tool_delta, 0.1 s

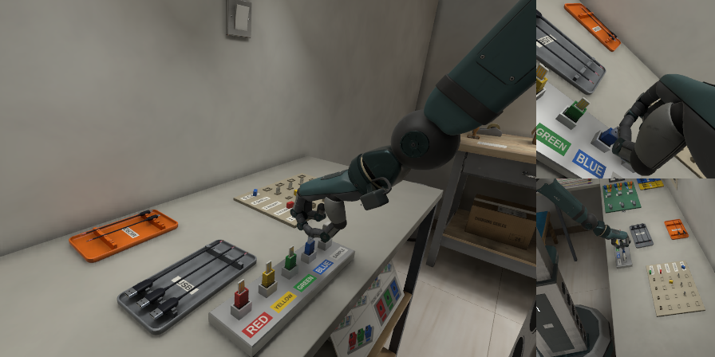R 86 268 448, -9 99 8, -73 -12 68, 0, tips 17 41 106, 20 50 107, 6 45 62. Base. Camera 328, 2 35 94, 100 -5 0

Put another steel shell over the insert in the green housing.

R500504483500500500500t503515489i503487489m500499502 B500500500
